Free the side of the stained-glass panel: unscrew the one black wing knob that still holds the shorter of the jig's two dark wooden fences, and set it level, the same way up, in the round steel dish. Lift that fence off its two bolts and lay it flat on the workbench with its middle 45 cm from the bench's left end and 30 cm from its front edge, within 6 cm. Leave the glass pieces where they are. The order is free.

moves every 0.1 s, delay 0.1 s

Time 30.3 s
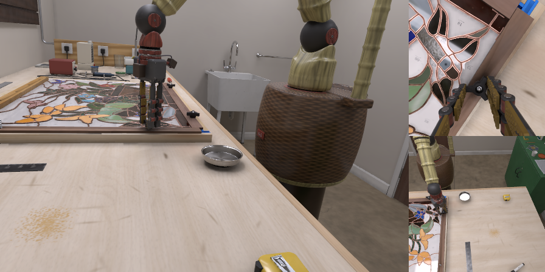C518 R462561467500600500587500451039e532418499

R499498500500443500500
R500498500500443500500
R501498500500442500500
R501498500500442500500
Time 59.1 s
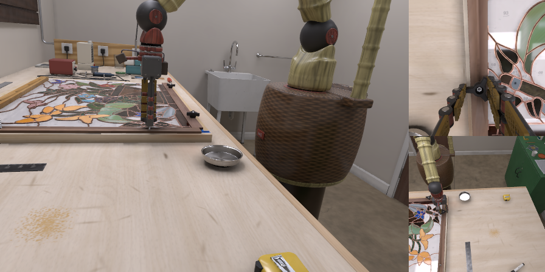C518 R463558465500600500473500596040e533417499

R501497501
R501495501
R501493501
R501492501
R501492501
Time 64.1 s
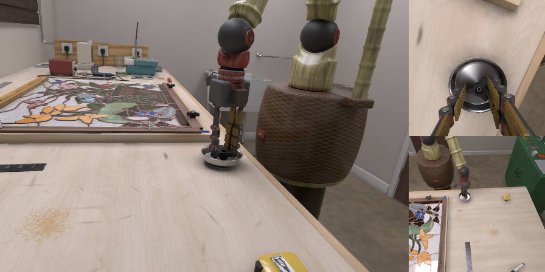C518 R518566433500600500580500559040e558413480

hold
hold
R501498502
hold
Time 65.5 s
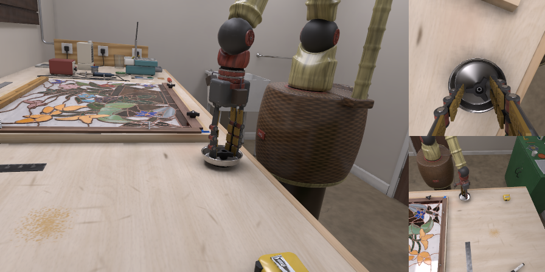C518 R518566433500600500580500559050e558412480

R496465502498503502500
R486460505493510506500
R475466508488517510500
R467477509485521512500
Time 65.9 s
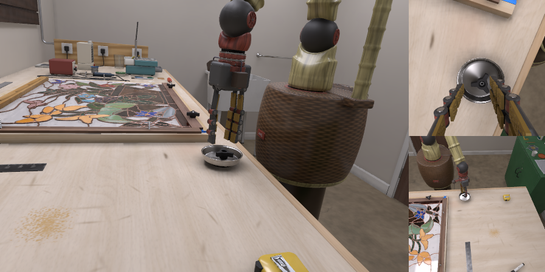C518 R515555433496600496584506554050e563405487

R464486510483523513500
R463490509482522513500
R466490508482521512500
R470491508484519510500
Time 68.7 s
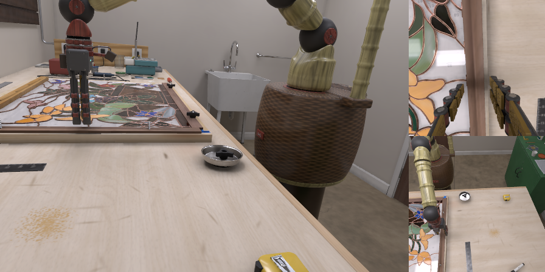C518 R418558455501600500525500403050e509448492

Re492509497
R501498501
hold
hold
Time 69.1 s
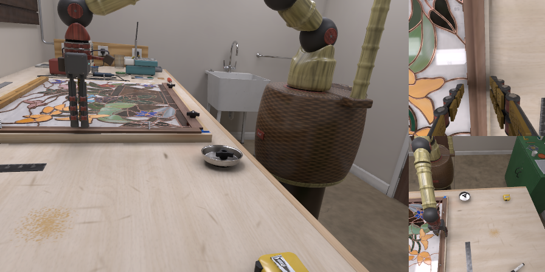C518 R417560455500600500525500403050e508450492

R501500501
R501502500
R502504500
R501503500
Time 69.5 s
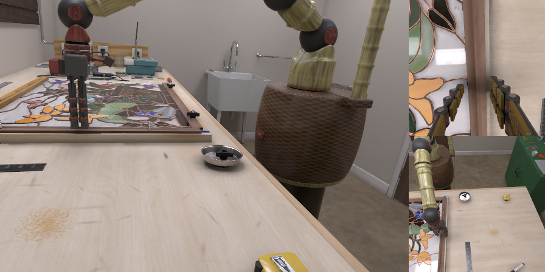C518 R417562454500600500525500403050e507451492

R501503501
R501503502
R502504502
R502504501
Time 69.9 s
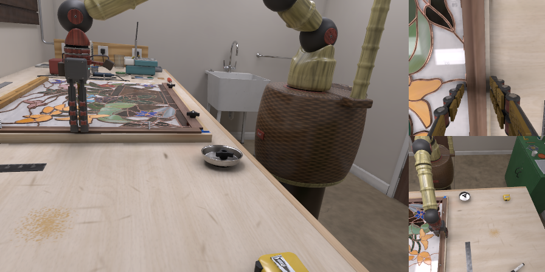C518 R417564454500600500525500403050e507452492

R502504501
R502498501
hold
R501498501
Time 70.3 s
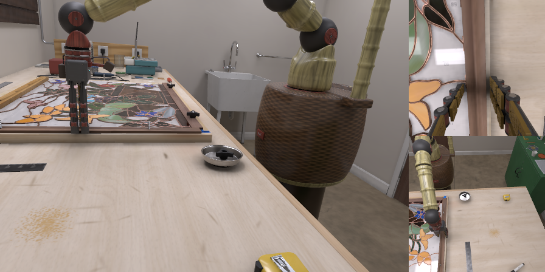C518 R417564454500600500525500403050e507452492

hold
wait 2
R501498502500500500478
hold
hold
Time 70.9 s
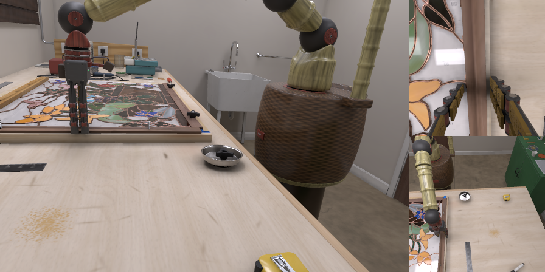C518 R417564454500600500525500403050e507452492

hold
hold
hold
hold
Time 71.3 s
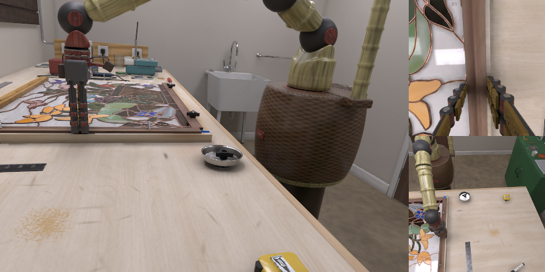C518 R417564454500600500525500403037e507452492

hold
hold
hold
R502496501
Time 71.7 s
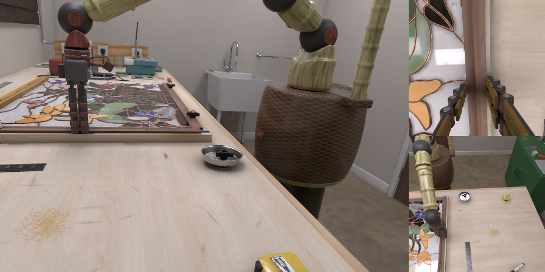C518 R417564454500600500525500403037e507452492

R502493501
R501489501
R501486501
R501483501
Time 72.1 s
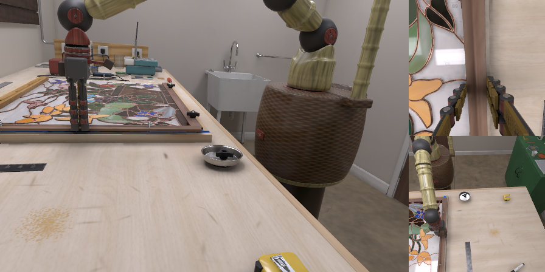C518 R417562454500600500525500403037e507451492

R501481501
R501481501
R502481501
R503479499
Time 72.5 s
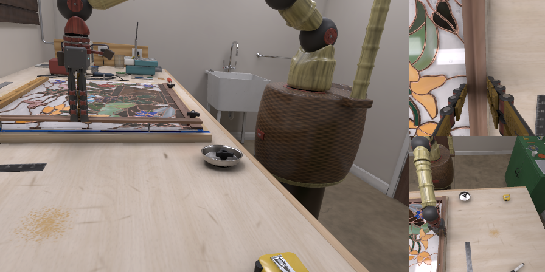C518 R417555454500600500525500403037e508448492

R505476496500498500500
R514482484500493500500
R524491471500488500500
R531498461500485500500
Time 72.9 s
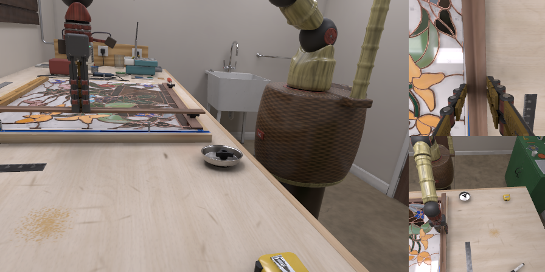C518 R422548448500600500534500406037e513441489

R533499456500484500500
R534500455500483500500
R534500456500482499500
R534499456499482499500
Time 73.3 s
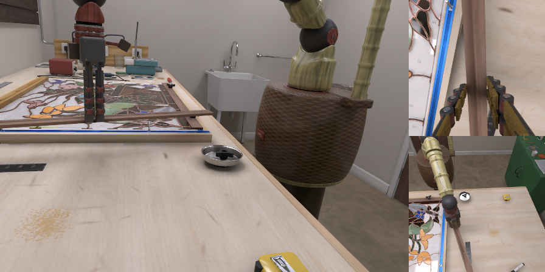C518 R437549429500600501557501418037e520438480

R534499456499483500500
R535500456499483500500
R535500455500483500500
R534500455500483500500
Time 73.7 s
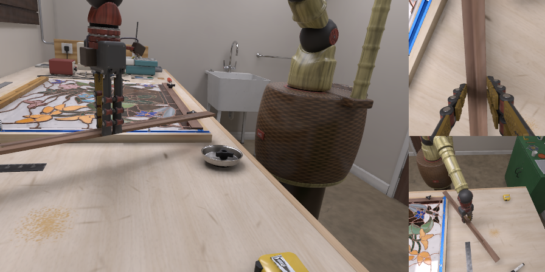C518 R450550412500600500574500433037e526437473

R534500455499483500500
R534499456499483499500
R534499456499483499500
R534499457499483500500
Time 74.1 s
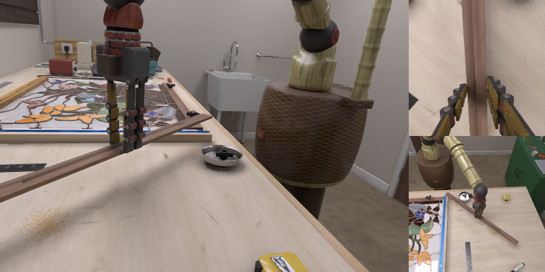C518 R465551393500600501589500454037e533439463

R532501458499483500500
R530506463500485500500
R525512468500488500500
R517520479499492500500
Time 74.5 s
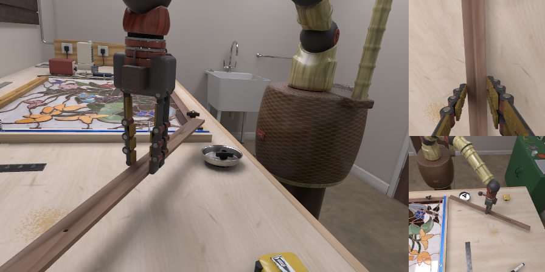C518 R479554374500600501598500478037e541446452

R509525490499496500500
R503526499499499500500
R501521502
R501515502
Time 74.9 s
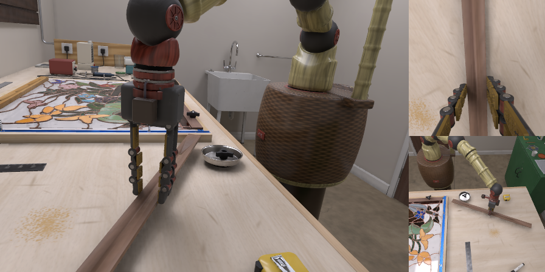C518 R482564371500600500598500482037e541452449

R501510502
hold
R501500502
hold
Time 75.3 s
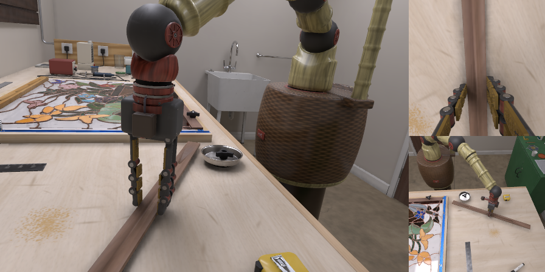C518 R482569371500600500598500482037e540455448

hold
R501498502
R501501501
R501503501
R502503502
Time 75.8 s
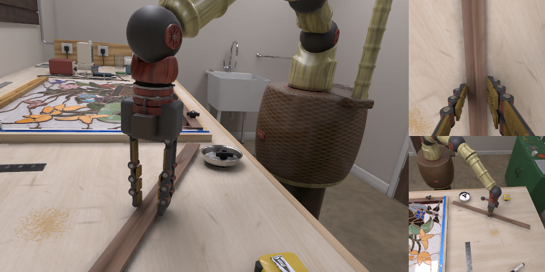C518 R482570371500600500598500482037e540456448

R501502502
R501502502
R502497502
hold
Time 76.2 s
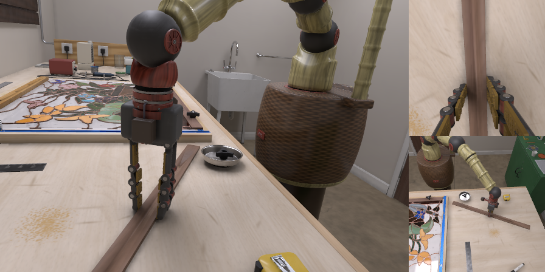C518 R482571371500600500598500481037e540457448

hold
R501498502
hold
hold
R501498502500500500521
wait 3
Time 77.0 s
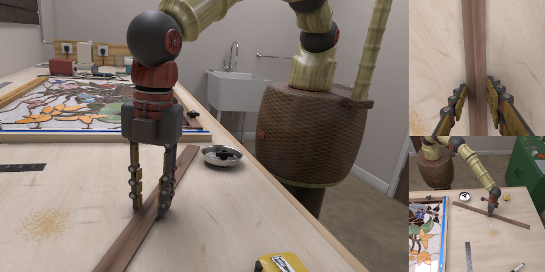C518 R482571371500600500598500482037e540457448

hold
R501497501
hold
hold
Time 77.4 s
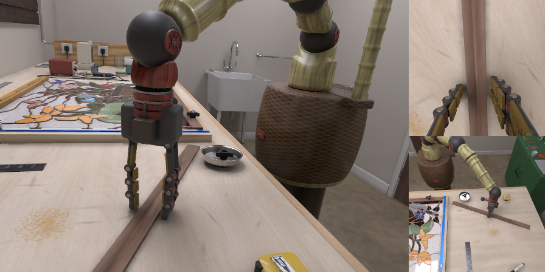C518 R482571371500600500598500482058e540457448

hold
R501487502499500501500
R502474502498500502500
R503465504494500505500
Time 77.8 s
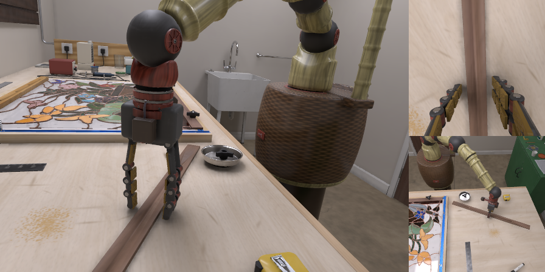C518 R481568371499600499598500482058e541452449

R506467508490500508500
R507470510486500511500
R508474511485500512500
R508478510486500511500
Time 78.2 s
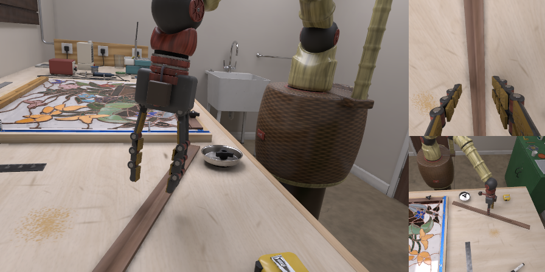C518 R483557373489598486598508481058e546435457

R507479508487500511500
R506481508488500510500
R506482508489500509500
R505485507491500507500
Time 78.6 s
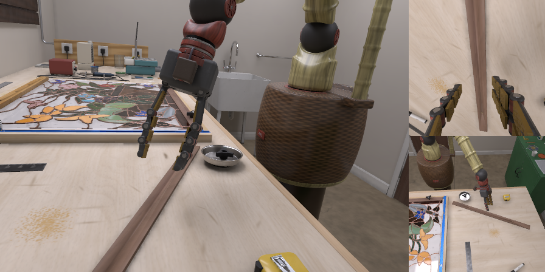C518 R486549377474591466596519478058e554421467

R504487506493500506500
R503490504494500505500
R503492503496500503500
R502495503498500501500
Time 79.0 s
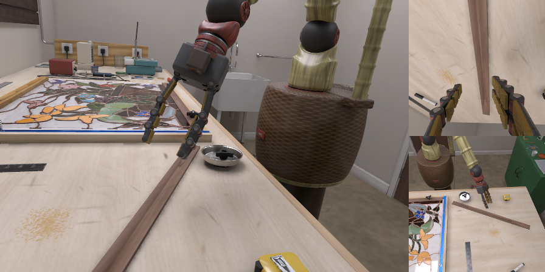C518 R487543379466583455594525475058e559415473

hold
hold
hold
hold
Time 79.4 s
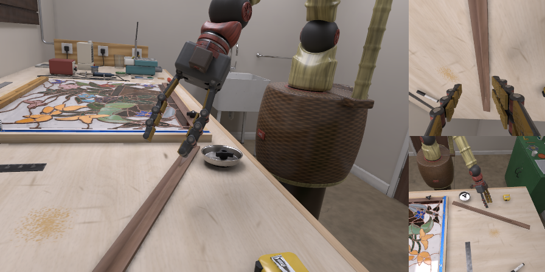C518 R488543379466582454594525475058e559415473

hold
hold
hold
hold
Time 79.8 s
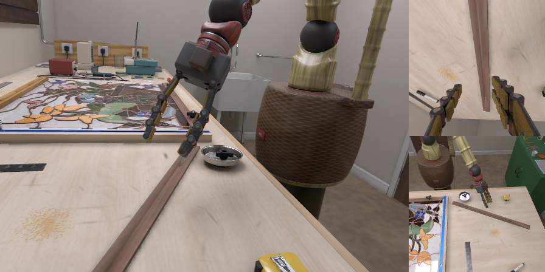C518 R488543379466582454594525475058e559415473

hold
hold
hold
hold
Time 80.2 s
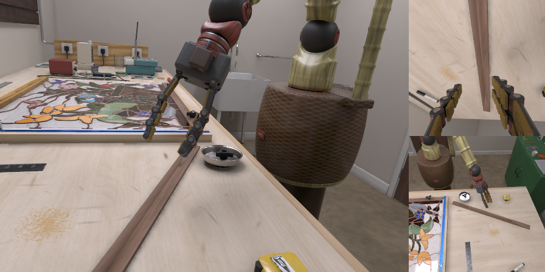C518 R488543379466582454594525475058e559415473

done
